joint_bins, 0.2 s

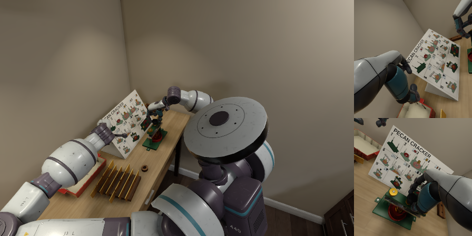R joints 78 59 -42 119 63 -77 26, 693 -251 182, 2 0 -100, 93 38 2, 13, tips 8 35 154, 36 80 155, 9 56 87. L joints 119 52 -92 123 43 -56 59, 731 80 233, 33 -7 -94, -84 43 -32, 23, tips 24 -28 133, 25 -89 136, 9 -54 93. Torso joints 453. Base. Camera -61 406 1011, 51 -59 -63, -73 -68 6

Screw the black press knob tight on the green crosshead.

128 128 128 128 128 128 128 4 132 128 127 125 130 128 128 128 128 128 128 128 128 128 128 128 49 128 128 128 128 128 128 128 128 128 128 128 128 128
